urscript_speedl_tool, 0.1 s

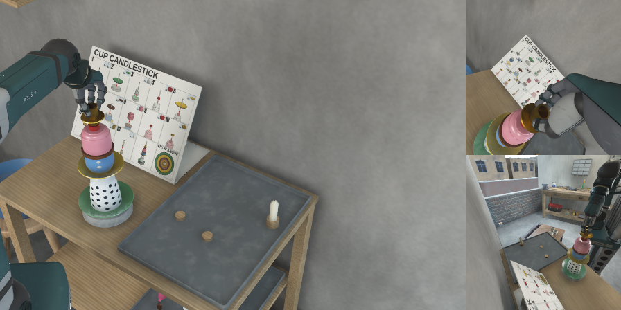R -322 771 1094, -6 100 3, 31 -1 95, 20, tips 12 31 123, 25 64 124, 5 67 124. Base. Camera 1121, 2 64 77, 100 -3 0

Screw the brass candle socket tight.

speedl(in_tool([-0.005, -0.008, -0.001, -0.13, 0.62, 0.90]), a=5)
rq_move(243)
set_thumb([0.000, 0.000, 0.000])
set_index([0.000, 0.000, 0.000])
set_middle([0.000, 0.000, 0.000])
set_base([0.000, 0.000, 0.00])
